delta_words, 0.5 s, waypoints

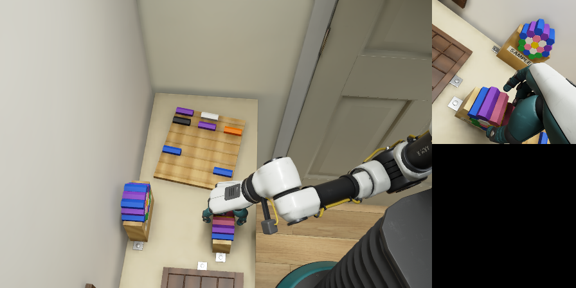R 39 934 368, -1 100 -5, -100 -1 6, 42, tips 15 8 125, 15 86 125, 6 43 73, -10 40 64, -22 40 56. Camera 1040, 2 85 53, 100 -2 0

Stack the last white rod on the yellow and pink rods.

R left 19 up 30 away 56 cw 1t500499500i500501500m500500501r500500502l501500503
